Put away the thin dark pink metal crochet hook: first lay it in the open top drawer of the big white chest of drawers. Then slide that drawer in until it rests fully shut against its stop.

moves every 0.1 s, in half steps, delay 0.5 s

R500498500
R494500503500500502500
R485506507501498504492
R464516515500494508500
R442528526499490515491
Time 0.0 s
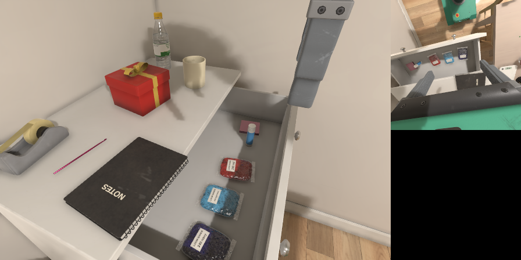C538 R535526305501600499459500409110e582445270

R424540537502486520500
R407548545503484524491
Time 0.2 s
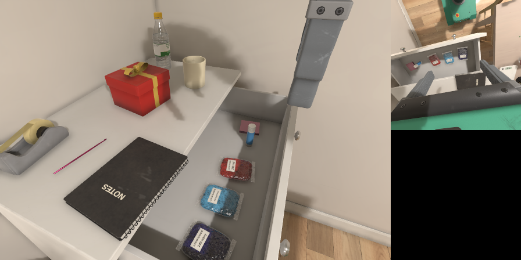C538 R534526306500600499459499409110e581446270

R399550546503484526500
R395552549503484528491
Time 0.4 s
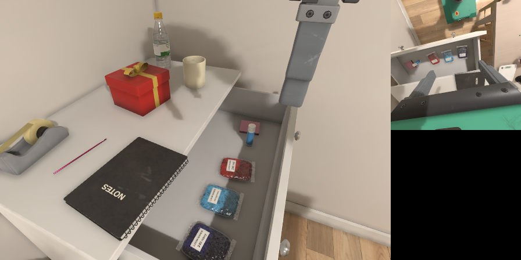C538 R531528307497600499461498408102e580447272

R397552549506484529500
R398550551508484529492
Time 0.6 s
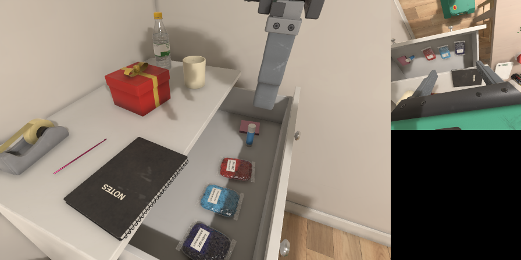C538 R522532311491600499466496406093e576451277

R397550547508484529500
R397552549508486529491
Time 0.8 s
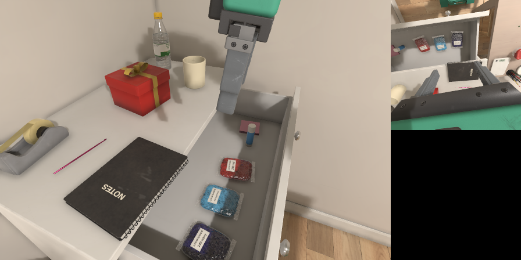C538 R511538316482598498472493404084e570457283

R397550549510486529500
R399552546510486529492
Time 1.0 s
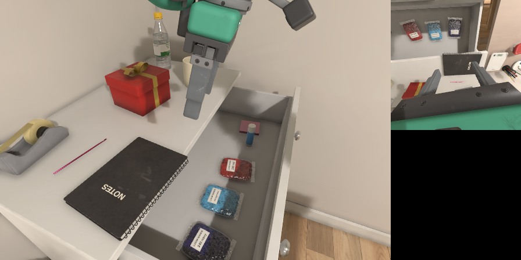C538 R503542320475597497477491403075e568460286

R399550548512488528500e440586528
R402548550511488526497e444580535
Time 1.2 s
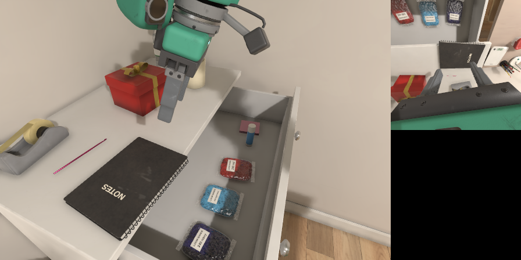C538 R488550327464593497486491401067e559472293

R411552544510490522500e446584535
R424552537508494519500e452590526
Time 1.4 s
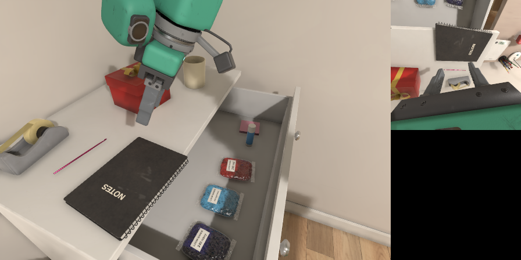C538 R477555332455589496492492401058e552481297

R433550531507498513500e453590521
R443550530504500509500e462586526
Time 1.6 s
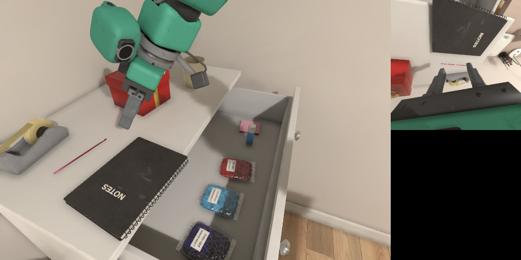C538 R466561337447585496498494400050e544491300

R455542521e474572525
R470526514
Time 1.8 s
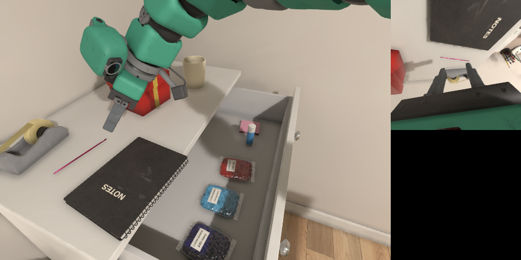C538 R456567342441581496503497400047e538501304

R485514505501500504500
hold
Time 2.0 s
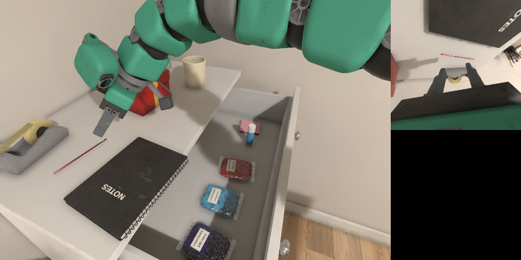C538 R448573346438579497504499400047e532512306

hold
hold
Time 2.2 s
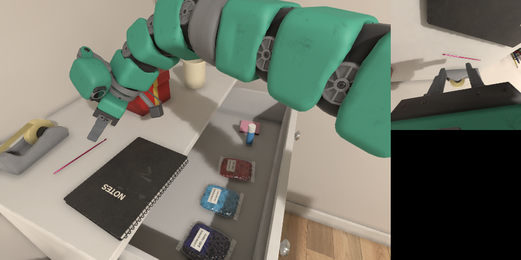C538 R443578349437578497504500400047e529521309

hold
hold
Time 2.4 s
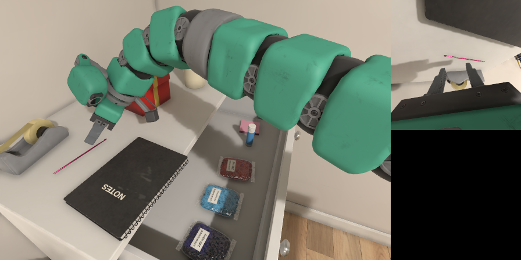C538 R441580349436577497505500400047e527525310

hold
R502496498
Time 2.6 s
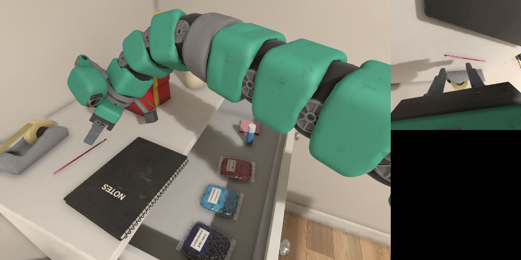C538 R441580349436577497504500400047e528525310

hold
hold
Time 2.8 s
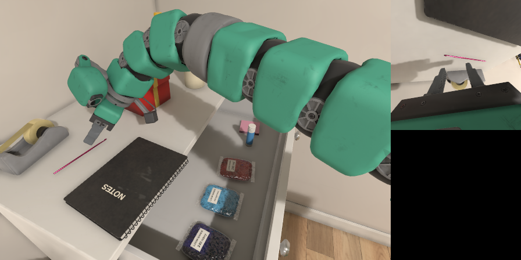C538 R441581349436577497504500400047e528525310

R502496500
R502498500
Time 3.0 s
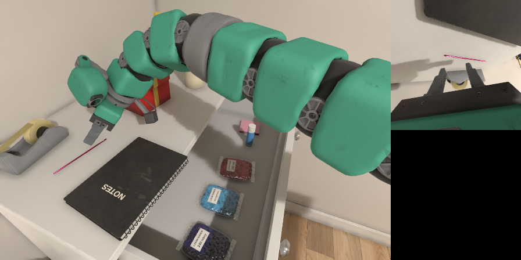C538 R441581349436577497504500400047e528525310

R502502498
R502504498
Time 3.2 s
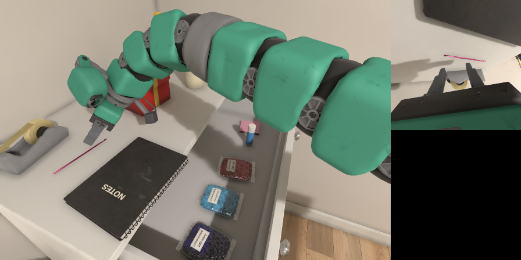C538 R441581349436577497504500400047e528524310

R500504498
R500504498
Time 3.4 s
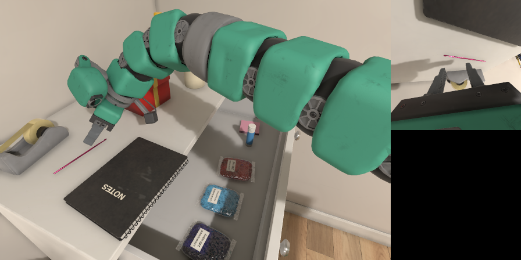C538 R441581349436577497504500400047e528524310

R500506498502498500500
R502504498
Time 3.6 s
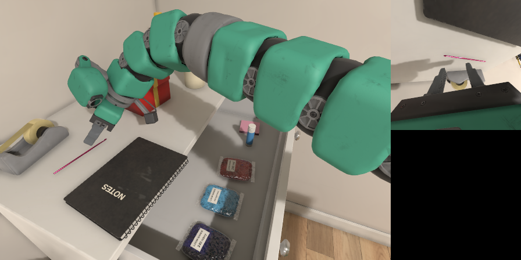C538 R441581349436577497504500400047e528524310

R502506500500500500500
R500506500
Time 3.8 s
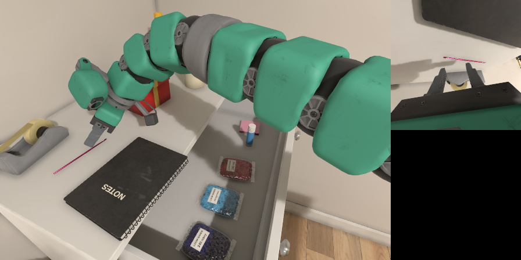C538 R441582349436577497504500400047e528525310

R500506500
R502506498
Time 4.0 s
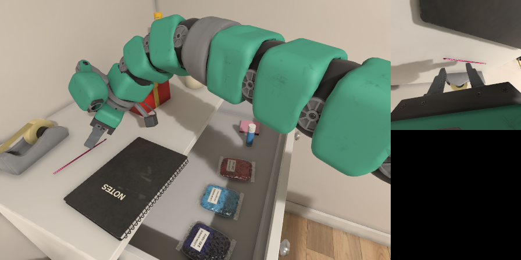C538 R441583349436577497505500400047e527525310

R502506500
R500506500
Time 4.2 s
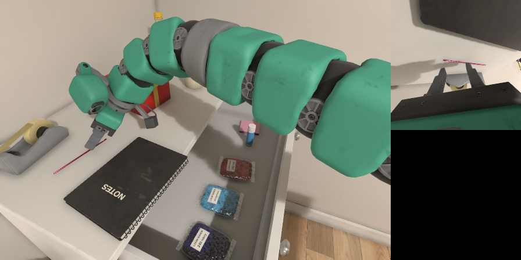C538 R441584349436577497505500400047e527526310

R500506500
R502506500
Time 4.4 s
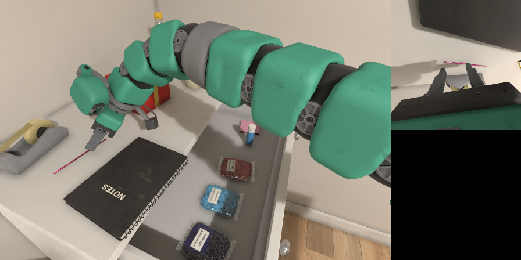C538 R440585349436577497505500400047e527527310

R502496500
hold
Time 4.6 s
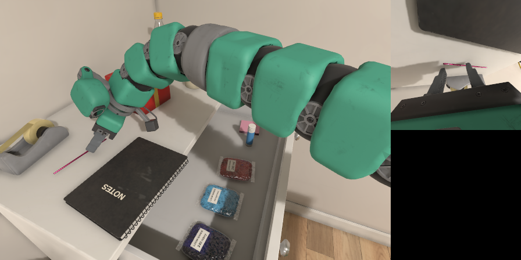C538 R441586349436577497505500400047e527527310

hold
hold
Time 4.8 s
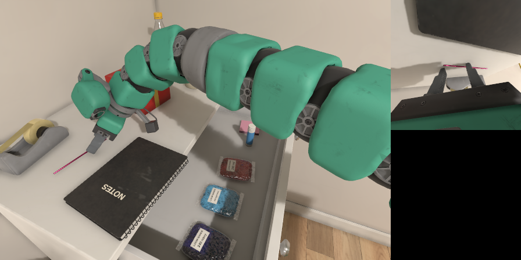C538 R440587349436577497505500400047e527527310

hold
hold
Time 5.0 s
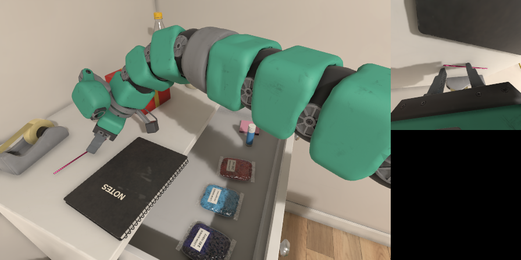C538 R440587349436577497505500400047e527527310

R511498484500490498471
R522498467499482496469
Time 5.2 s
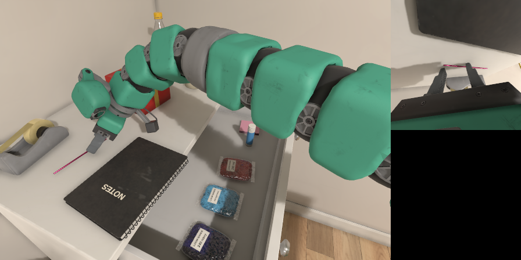C538 R441587349436577497505500400047e527527310

R526498464501478494500
R524498469500478492500
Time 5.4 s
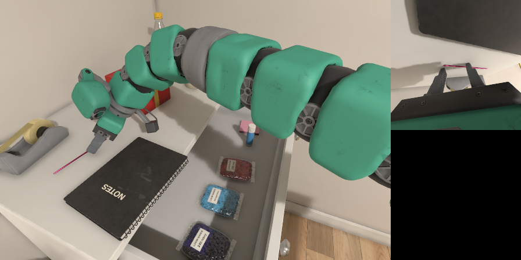C538 R441587349436577497505500400047e527527310

R521498470500476492500
R514498467501478494500
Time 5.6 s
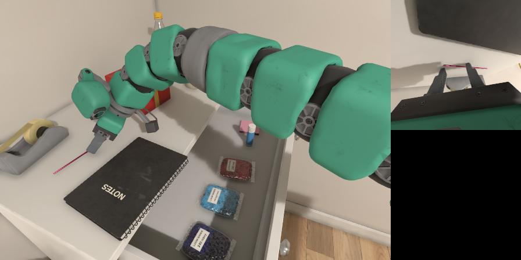C538 R441587347436577495508500400046e527526310

R508498480501486496500
hold
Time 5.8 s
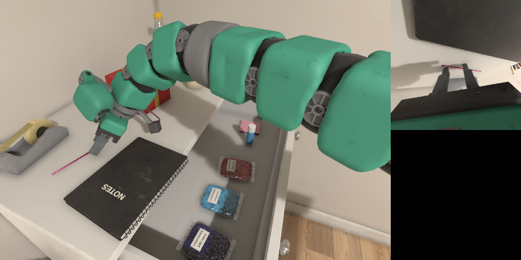C538 R444587343438578490516500401016e529523310

hold
hold
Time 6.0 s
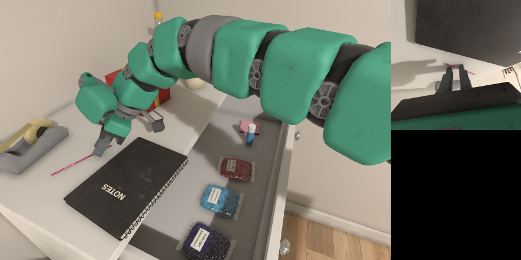C538 R446587340441580485525500403016e529522310

hold
hold
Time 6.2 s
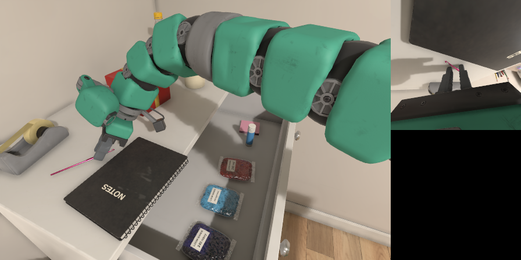C538 R447587337443581483530501405016e529521310

R502498500500500500497
R504498497500498500500
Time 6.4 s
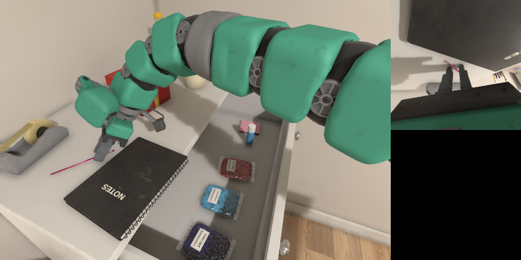C538 R447587337444581482530500405016e529522310

R503498493500496498500
R503498493500496498493
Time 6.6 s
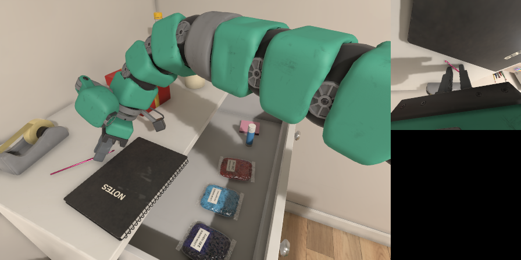C538 R447587337444581482530500405016e529522310

R503498493500496500500
hold
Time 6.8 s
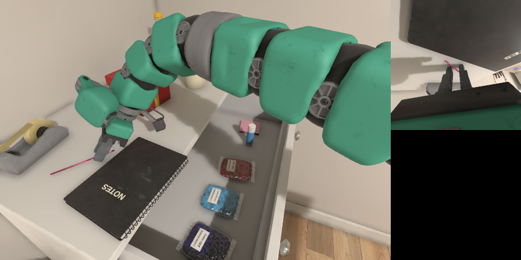C538 R447587337444581482530500405016e529522310

hold
hold
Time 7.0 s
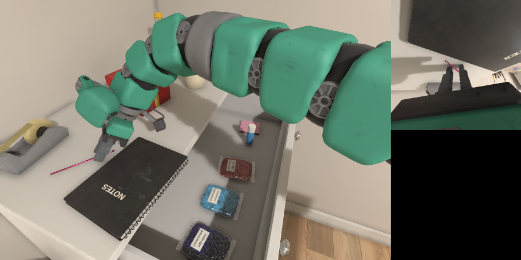C538 R447587337445581481532500405016e529522310

hold
hold
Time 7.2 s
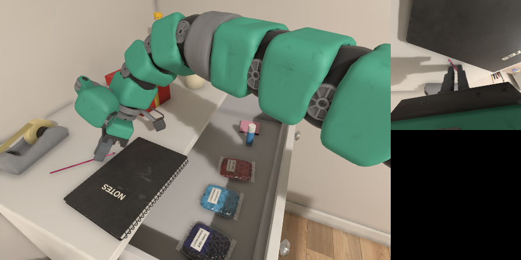C538 R447587336445581480533500406007e529522310

R500500498500500500503
R500500498500500500503
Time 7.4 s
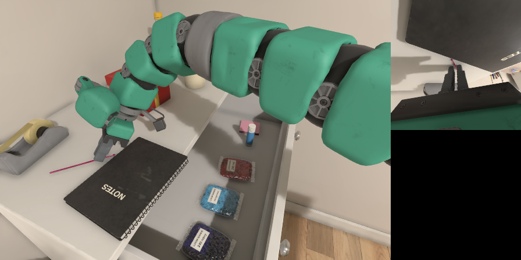C538 R447587336445581480533500406007e529522310

R500500498500500500503
R502500498500500500496
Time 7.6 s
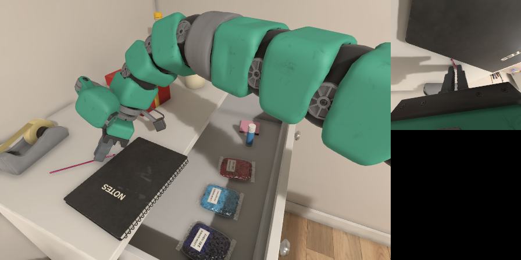C538 R447587336445581480533500406007e529522310

hold
hold
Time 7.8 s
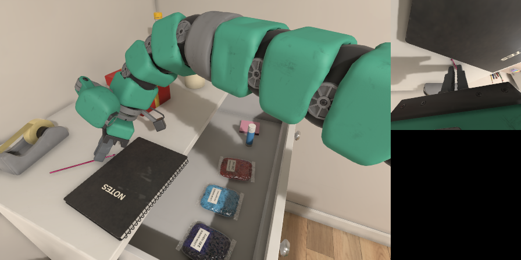C538 R447587336445581480533500406007e529522310

hold
R500500500500498500495
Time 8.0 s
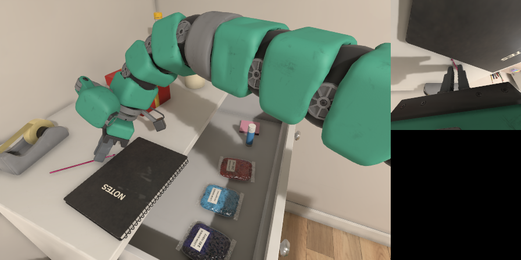C538 R447587336445581480533500406010e529522310

hold
hold
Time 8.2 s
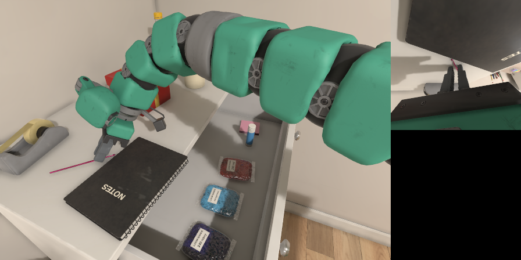C538 R447587336445581480533500406003e529522310

hold
R500486500
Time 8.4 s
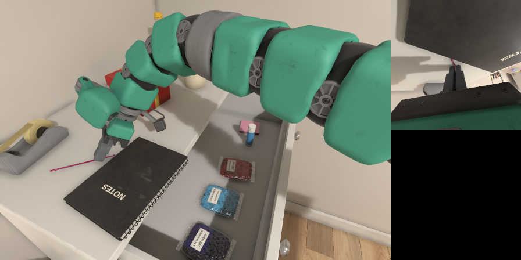C538 R447587336445581480533500406003e529522310

R502468502
R515440501
